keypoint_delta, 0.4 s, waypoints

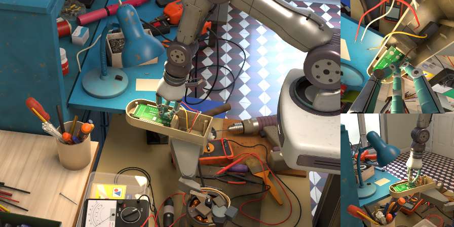R 26 1055 1132, -16 98 7, -20 4 -98, 0, tips 0 -5 125, 7 4 125, -4 2 128. Camera 1103, 3 68 73, 100 -4 0

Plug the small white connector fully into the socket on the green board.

R501502500503499520497501480t500487498i508505498m489506495
